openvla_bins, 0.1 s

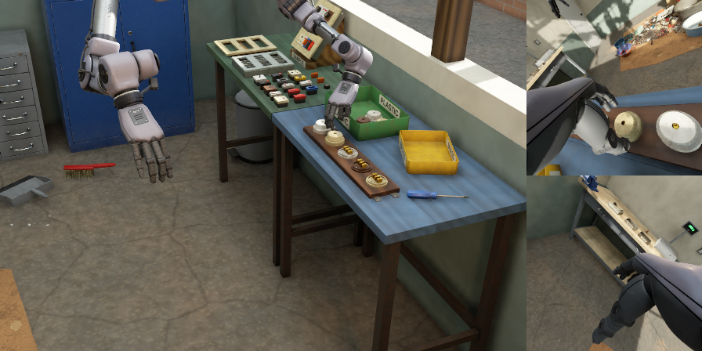R -250 -26 1499, 0 86 50, 59 41 -70, 96, tips 15 -12 123, 26 105 124, 5 106 125, -16 106 122, -40 102 103. L 246 -182 2229, 1 87 50, 58 -41 70, 61, tips 15 -8 124, 24 -84 125, 5 -85 125, -11 -40 66, -27 -38 59. Base. Camera 1820, 0 -86 -50

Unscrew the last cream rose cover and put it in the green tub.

128 128 128 128 128 128 255 128 128 128 128 128 128 128 128 128 128 128 128 128 128 128 127 134 130 128 162 146 163 128 128 128 128 128 128 128 128 128 128 128 128 128 128 128 128 128 128
